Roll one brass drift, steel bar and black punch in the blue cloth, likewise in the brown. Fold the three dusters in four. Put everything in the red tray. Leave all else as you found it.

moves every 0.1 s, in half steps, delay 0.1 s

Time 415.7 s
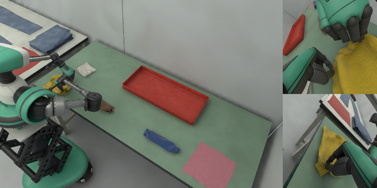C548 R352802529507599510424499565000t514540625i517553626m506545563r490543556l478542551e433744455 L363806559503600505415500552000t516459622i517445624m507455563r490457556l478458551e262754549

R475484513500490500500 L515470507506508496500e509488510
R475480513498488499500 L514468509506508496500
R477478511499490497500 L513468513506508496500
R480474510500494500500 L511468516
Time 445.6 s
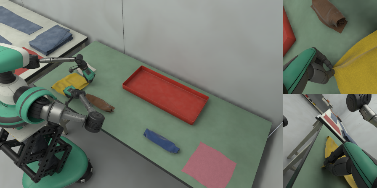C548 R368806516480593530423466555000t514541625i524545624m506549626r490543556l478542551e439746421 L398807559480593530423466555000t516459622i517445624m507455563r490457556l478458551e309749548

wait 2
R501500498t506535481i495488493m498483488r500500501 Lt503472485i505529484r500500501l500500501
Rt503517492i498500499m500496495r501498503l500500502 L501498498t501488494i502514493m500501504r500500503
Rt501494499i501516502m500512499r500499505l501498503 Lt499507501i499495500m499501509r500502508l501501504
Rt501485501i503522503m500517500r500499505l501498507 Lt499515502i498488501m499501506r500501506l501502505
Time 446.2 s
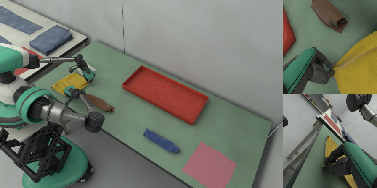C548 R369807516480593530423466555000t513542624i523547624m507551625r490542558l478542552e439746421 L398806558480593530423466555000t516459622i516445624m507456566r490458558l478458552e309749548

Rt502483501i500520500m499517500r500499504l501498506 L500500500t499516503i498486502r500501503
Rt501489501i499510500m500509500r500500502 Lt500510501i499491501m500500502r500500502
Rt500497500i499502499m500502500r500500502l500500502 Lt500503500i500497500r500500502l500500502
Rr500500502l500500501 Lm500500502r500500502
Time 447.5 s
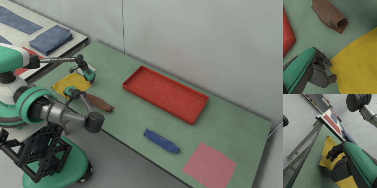C548 R369806515480593530423466555026t515526625i524567625m506568625r490540566l479539559e440746420 L399806558480593530423466555014t515473624i515433625m506457574r490460566l479461560e310749548

L501498498
hold
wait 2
R501490498498500499500t500497500i500503500m500503500 L500490500498500499500t500503500i500497500
R501480498497500497500 L501480498497500497500
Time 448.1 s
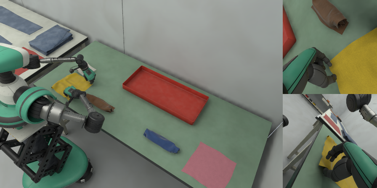C548 R370806515480593530423466555026t515526625i524567625m506568625r490540566l479539559e440746420 L399806558480593530423466555014t515473624i515433625m506457574r490460566l479461560e310749548

R501466498496500492500m500502500 L501466498496500494500
R501460498494500492500 L499458497494500492500
R501454498493500489500 L499452497491500489500
R501454498491502489500 L497452497490498486500
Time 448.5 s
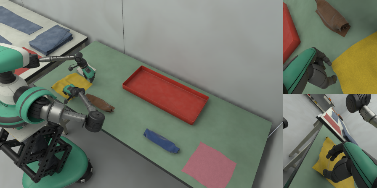C548 R370801515483595527422471556032t515523625i524570625m506570625r490540566l479539559e441743420 L400800557483595527422471556018t515476624i515430625m506456574r490460566l479461560e308748549

R501460498491506489500 L495462496491492489500
R503470499492514493500e506482508 L492470499495486490500
R504476501492520497500 L489474501494480492500
R508478503494524498500 L484476503494476492500
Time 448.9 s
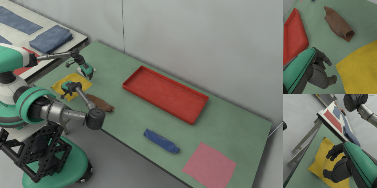C548 R371793514491597522423479561032t515523625i524570625m506570625r490540566l479539559e442740422 L399793556490597521417480553018t515476624i515430625m506456574r490460566l479461560e303748551

R508480503494526498500 L479478506496474492500
R509482505494526498500 L475480506496474492500
R508484507494526500500 L472480507496476492500e452498511
R509486510494526498500 L469482511497476490500
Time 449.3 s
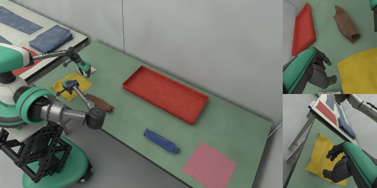C548 R373789515496598519435483574032t515523625i524570625m506570625r490540566l479539559e442739422 L395788557493598517408487538018t515476624i515430625m506456574r490460566l479461560e296749553

R511488510494526498500 L466484514496476492500
R511488510494526498500 L462486512494474492500
R511490510494526498500 L460488512494474492500
R511490512494524498500 L459488514496474492500
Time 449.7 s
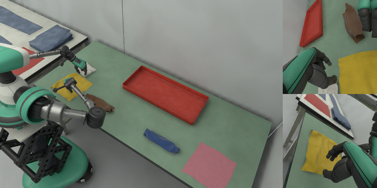C548 R375786517500599515449487585032t515523625i524570625m506570625r490540566l479539559e442740424 L389785560497599513403494522018t515476624i515430625m506456574r490460566l479461560e285749554

R510492514496524499500 L459490514496476492500
R512494515496526499500 L459492514496476492500
R511496512494526498500 L461494514496474492500
R509496511494526500500 L462496512496474492500
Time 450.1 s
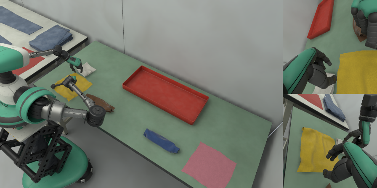C548 R377785520503599511465491593032t515523625i524570625m506570625r490540566l479539559e442741428 L381783562501600510400500504018t515476624i515430625m506456574r490460566l479461560e274749554

R508498513496526501500 L463498511494474492500
R508500513497526501500 L463500509496476494500
R508500513497526501500 L466500507497474497500
R509500511497526501500 L468498508496474499500
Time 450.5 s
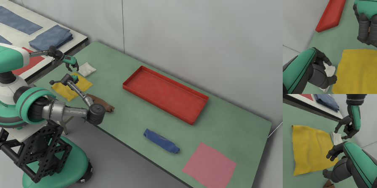C548 R379785522504600507483494598032t515523625i524570625m506570625r490540566l479539559e440743432 L373782564505600507401506486018t515476624i515430625m506456574r490460566l479461560e264749552

R509500511497526501500e495502521 L466502506496474501500
R508500513499526502500 L466502506497474501500
R508500513499526502500 L465502503497474501500
R508502513499526504500 L465502505497472503500
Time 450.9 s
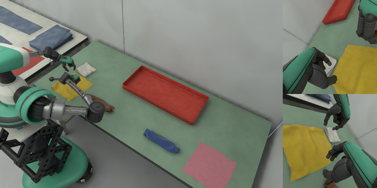C548 R381785525504600505502495600032t515523625i524570625m506570625r490540566l479539559e439744436 L366782566504600506406506468018t515476624i515430625m506456574r490460566l479461560e258748550

R508500513497526503500 L465504505497472503500
R510502514497526501500 L465506503497474501500
R510502514499526502500 L463506502497474501500
R508504515499526502500 L463506502496474501500
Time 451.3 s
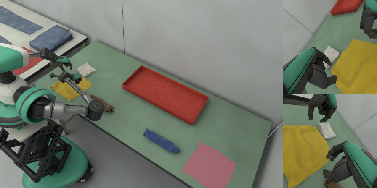C548 R383785527503600502520497598032t515523625i524570625m506570625r490540566l479539559e437746441 L359783567502600504414504450018t515476624i515430625m506456574r490460566l479461560e252747549

R509504516499526502500 L463508502496474501500
R509504516497526501500 L463510502497474501500
R510506514497524501500 L463510502497474503500
R508506513499522502500 L466510501497476503500
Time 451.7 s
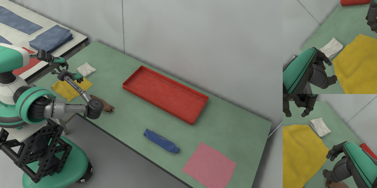C548 R385786530502600501538498593032t515523625i524570625m506570625r490540566l479539559e435749446 L351785567501600502424503435018t515476624i515430625m506456574r490460566l479461560e247745547

R506506513499520502500 L470510501497478501500
R507504511499520502500 L475510500497482501500
R506504508499516502500 L478508501497484501500
R506504508499512502500e496498513 L481508500497488501500
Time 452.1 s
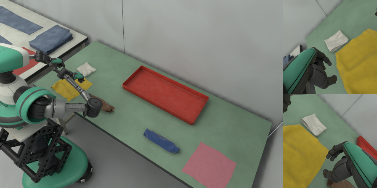C548 R386787533500600500551500586032t515523625i524570625m506570625r490540566l479539559e433750449 L345787567500600501435501424018t515476624i515430625m506456574r490460566l479461560e243744545

R502504507500510500500 L485506501500490500500
R503504505500508500500 L489504501500492500500
L494502500
hold
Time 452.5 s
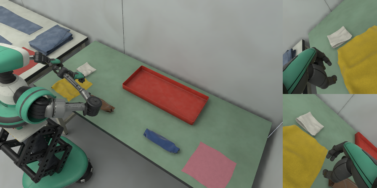C548 R387788534500600500558500582032t515523625i524570625m506570625r490540566l479539559e432751452 L342788568500600500442500419018t515476624i515430625m506456574r490460566l479461560e241743544

hold
hold
Rt500499500i500502501m500499500
Rt500492501i499511502m499491494
Rt500479502i496523502m499478478
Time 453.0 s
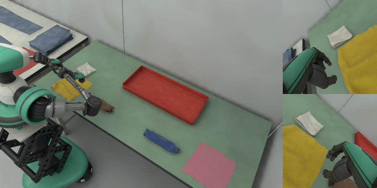C548 R387788534500600500558500582033t515523625i524572626m506569625r490540566l479539559e432751452 L341788568500600500442500419018t515476624i515430625m506456574r490460566l479461560e241743544

Rt500471500i494527499m500475460
Rt500474497i496522496m499485462
Rm501496478
Ri497505498m501500490
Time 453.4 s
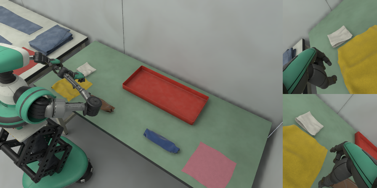C548 R387788534500600500558500582065t515492624i518601625m505543582r490540566l479539559e432751452 L341788568500600500442500419018t515476624i515430625m506456574r490460566l479461560e241743544

Rm501500495
Rm500500496
Rt501505501i499494500
R500502500t500510501i499488501 L501502498
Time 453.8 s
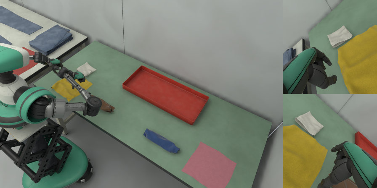C548 R387788534500600500558500582070t515488623i516603625m506543575r490540566l479539559e432751452 L341788568500600500442500419018t515476624i515430625m506456574r490460566l479461560e241743544

R501504498t500513501i499488500 L503504499
R501506498500502500500t500513500i500488500 L503506499
R501508498t500512500i500488500 L503508499500502500500
R501512498t500512500i500487500 L505510497
